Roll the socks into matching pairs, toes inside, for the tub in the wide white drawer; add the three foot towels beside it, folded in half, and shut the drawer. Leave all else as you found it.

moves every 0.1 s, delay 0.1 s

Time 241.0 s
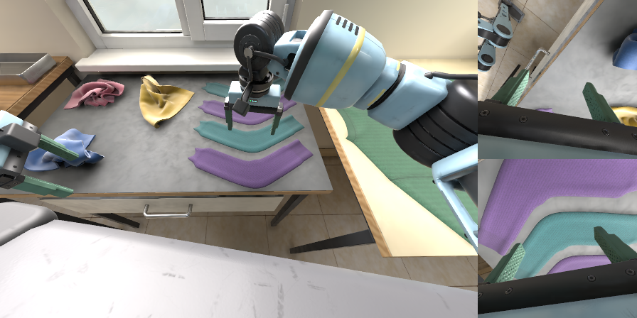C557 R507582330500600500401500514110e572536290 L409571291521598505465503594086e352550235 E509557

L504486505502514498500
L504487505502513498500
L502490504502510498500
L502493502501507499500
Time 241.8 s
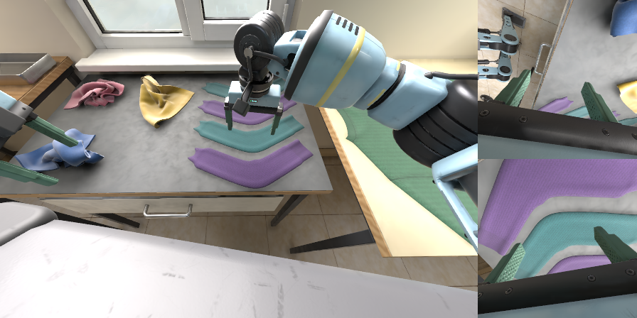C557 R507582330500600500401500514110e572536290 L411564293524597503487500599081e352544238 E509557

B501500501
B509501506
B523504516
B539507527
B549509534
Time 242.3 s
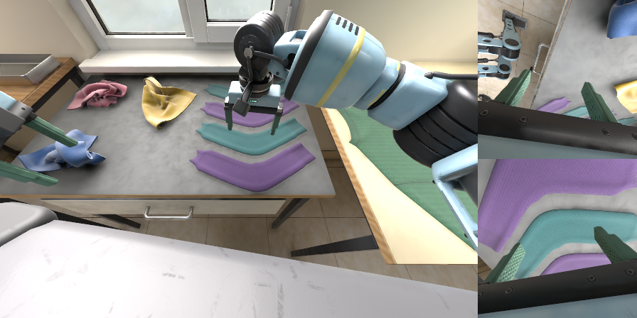C557 R507581331500600501401500514110e572536291 L410564294524597504487500599081e352545239 E509557

B552509536
B547509533
B537507526
B522504516
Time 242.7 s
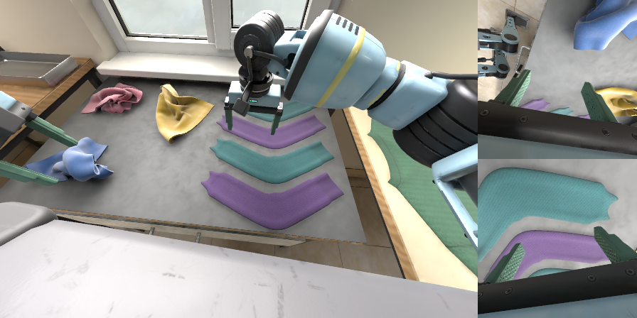C557 R507582330500600500401500514110e571536292 L410564293524597503487500599081e351544238 E509557

hold
hold
hold
hold
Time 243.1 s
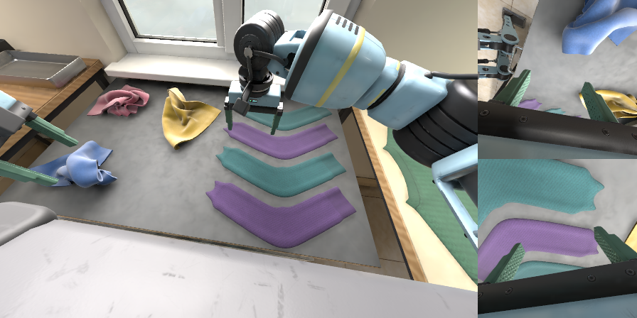C557 R507582331500600500401500514110e572536290 L410564293524597503487500599081e352544239 E509557

L500501502
hold
hold
hold
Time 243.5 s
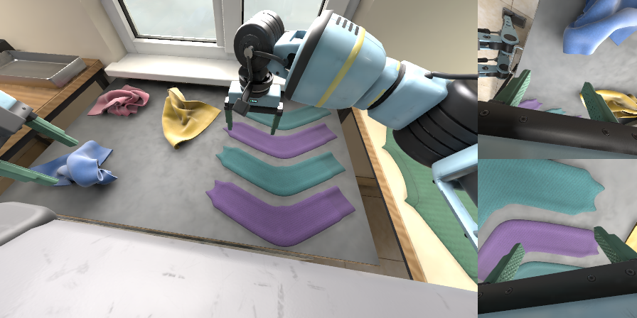C557 R507582331500600500401500514110e572536290 L411564293524597503487500599081e352544238 E509557

R506500501500499500497 L507500505500498501497
R513500501500498500492 L516501510499496501500
R520500502500497500500 L525501516499494502497
R524500502500495500493 L531501521499492502495
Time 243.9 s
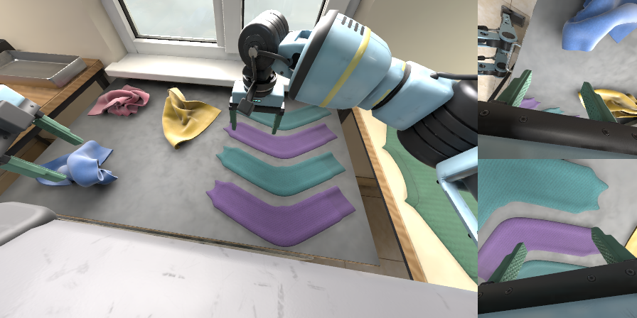C557 R511582331500600500401500512102e576536289 L415565296523597503483501598075e352534244 E509557

R528500503500494500500 L535502524499491503500
R531501503500494500494 L538504526499490503496
R531501504500494500500 L539505526499489503500
R530501504500494500493 L539506526498489502497e534460542
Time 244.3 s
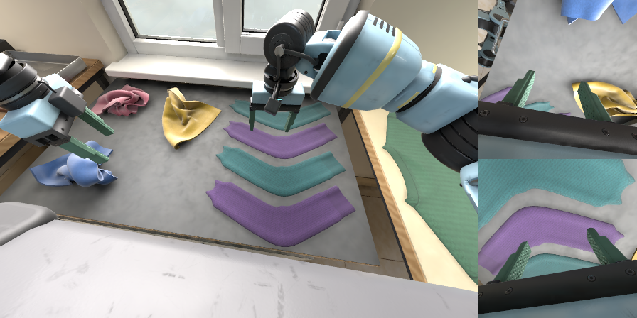C557 R522582332500600500400500504089e584536287 L429566306518598504471502596069e358515256 E509557

R529501504500494500500 L538506526498489502500e537469541
R528501505500494500493 L537508525499489503497
R528501505500495500500 L537508524499489503500
R527501505500495500494 L536509524499489503496
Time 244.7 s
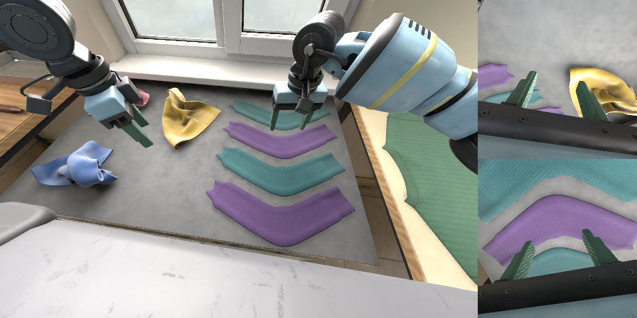C557 R536583334500600500400500494075e595537283 L448569318512599503453503588063e380498278 E509557

R526501505500494500500 L535510523499489503500
R526502505500494499493 L534511523499490503497e537505531
R525502505500494499500 L533512522499490503500e532518531
R523502506500494500493 L531513521499490503497e530522528
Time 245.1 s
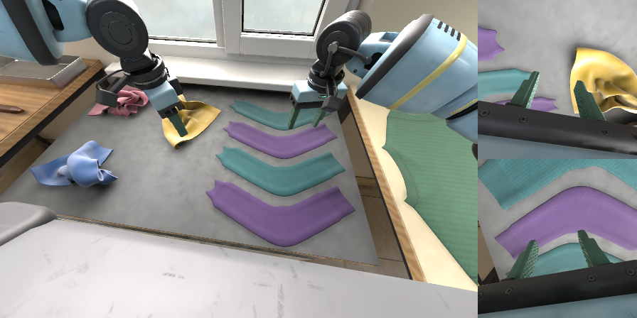C557 R546583336500600500401500486062e599537281 L462573327507600503441502581056e393496289 E509557

R517501504500496500500 L523509515499492502500e522519520
R510501502500497500500 L514506509500495501500e511516512
R506500502 L510504506500497500500e505520510
R506501502500499500500 L510505506500497501500e502529511
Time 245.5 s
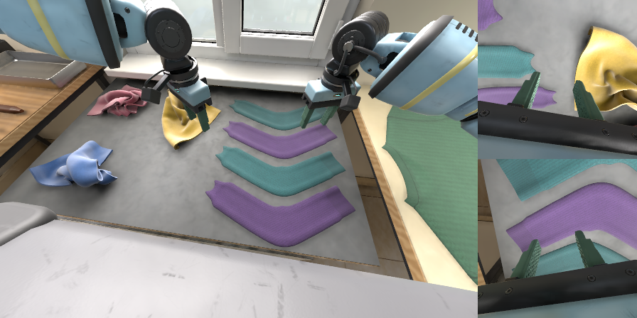C557 R554584338500600500402500479055e603537278 L473577334503600501432501573053e404507299 E509557

R507501502500498500500 L512505506e504542514
R507501502500498500495e502500499 L511505506500497501497e503555513
R511501503500497500500e503499498 L504504506500496501500e502546508
R517502505500496500500 L499502504500497500500e499522502
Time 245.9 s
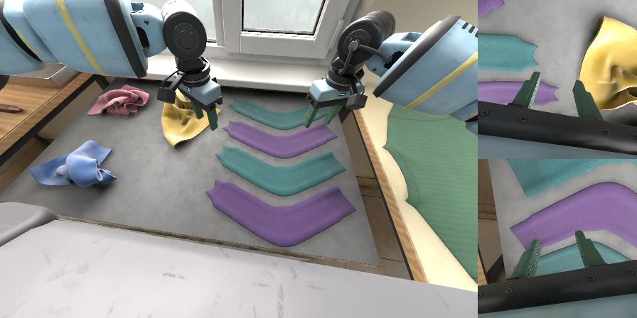C557 R557584339500600500403500476050e604537277 L477579336502600501428501570050e405526304 E509557

R515503504500496500500
R507502502
hold
hold
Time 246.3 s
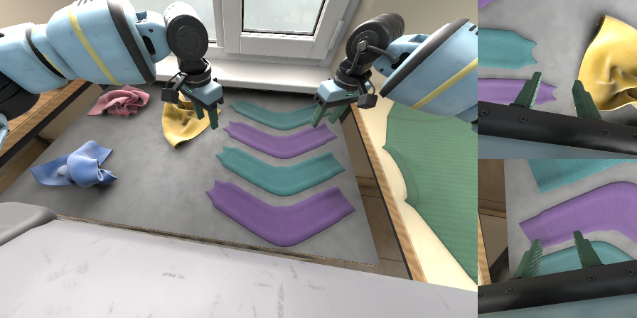C557 R562585341500600500404500472050e605537277 L477579337502600501427501568050e405528304 E509557

hold
L499499500
L497497501501500501500
L494494502
L491492502502500501500e493488496
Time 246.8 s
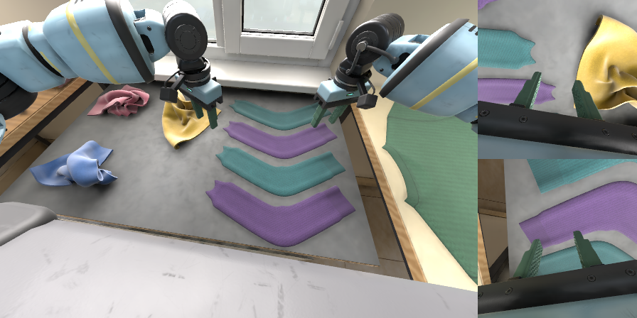C557 R562585341500600500404500472050e605537277 L475578337501600502427500569050e404527304 E509557

L487490503503499501500e492484495
L484487504504499502500e488485493
L481485504504499502500e487485492
L479483504505499502500e485481489
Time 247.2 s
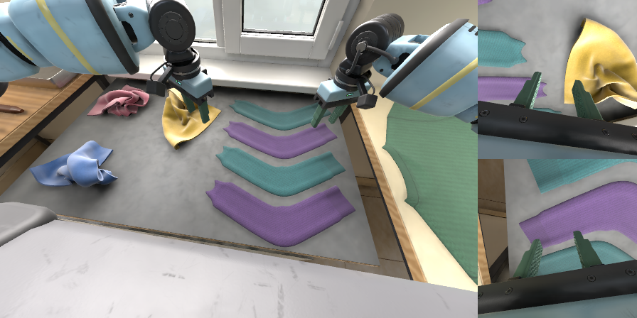C557 R562585341500600500404500472050e605538277 L469573339499600508426494567050e399521301 E509557

L477481503505499502500e484478487
L474480501505498502500e483478485
L472477501505497502500e480478482
L470478499505497502500e479480480
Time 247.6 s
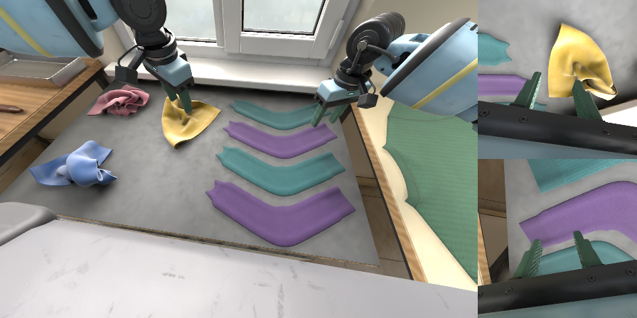C557 R562585341500600500404500472050e605537277 L459565340496599515425487565050e394513296 E509557

L470478497505497501500e479481478
L469477495505497501500e478481475
L469478492505497500500e477483472
L470479490505497499500e477486471
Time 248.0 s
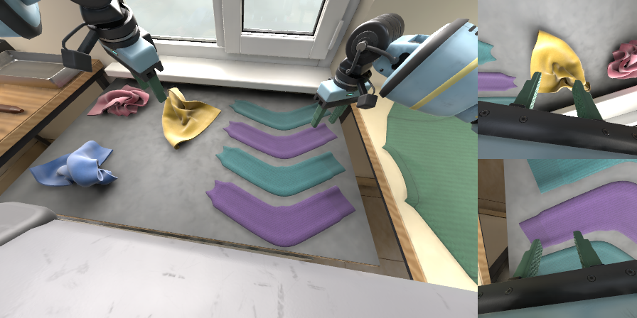C557 R562585341500600500404500472050e605537277 L445555338494597523422481560050e384504286 E509557

L471481488504497498500e477488469
L473484486503497497500e477493469
L476486484503498496500e478497469
L479488483503498496500e479500469
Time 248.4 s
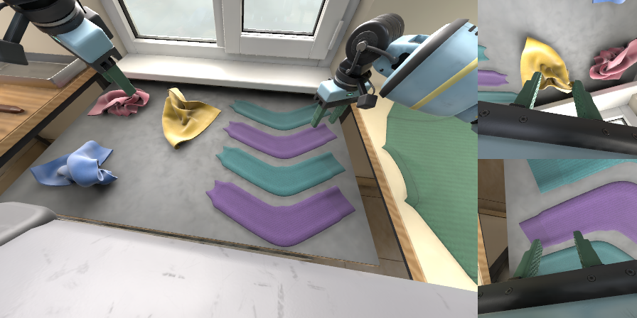C557 R562585341500600500404500472050e605538277 L432547332497596529419481555050e371500269 E509557

L482490482503498495500e480503469
L486493481503499494500e480507470
L490495481503500493500e482511473
L494497482502501493500e483514476
